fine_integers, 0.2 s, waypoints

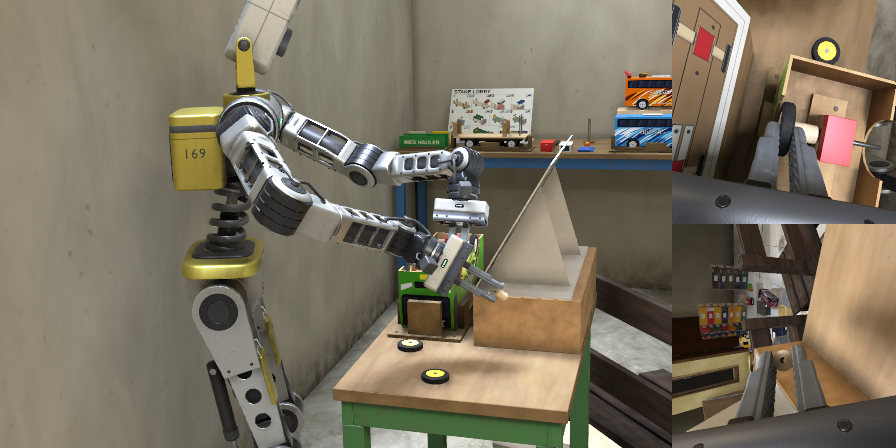R 512 -369 145, 84 -21 -49, -53 -18 -83, 17. L 475 -143 154, -17 -38 -91, -94 34 3, 11. Base. Camera 201 -2053 665, 1 98 -22, 100 -2 -4
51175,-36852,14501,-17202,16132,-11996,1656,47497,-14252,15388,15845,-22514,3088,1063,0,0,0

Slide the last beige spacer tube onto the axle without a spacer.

48897,-33820,16295,-13178,17428,-10678,0,47500,-14248,15389,15856,-22494,3086,0,-2,1,-3
